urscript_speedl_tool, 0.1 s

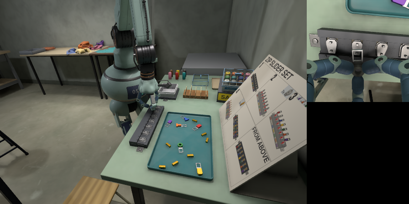R -43 390 660, 0 100 0, -66 0 -75, 14, tips 0 -15 132, 14 8 132, -13 7 132. Base. Camera 433, -4 48 88, 100 8 0

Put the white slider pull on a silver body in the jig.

speedl(in_tool([-0.013, -0.001, 0.041, 0.00, 0.02, 0.17]), a=5)
rq_move(255)
set_thumb([0.000, 0.000, 0.000])
set_index([0.000, 0.000, 0.000])
set_middle([0.000, 0.000, 0.000])
set_base([0.000, 0.000, 0.00])
